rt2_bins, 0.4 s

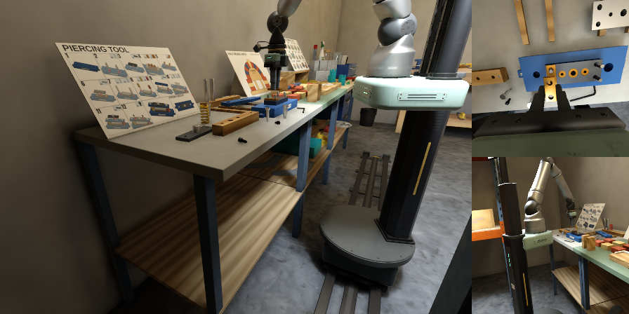R 461 60 927, 1 1 -100, -38 -93 -1, 21. Base. Camera 429 1035 1020, 18 -91 -38, -98 -19 -3

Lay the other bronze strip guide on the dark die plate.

0 110 54 126 128 128 131 220 128 128 128
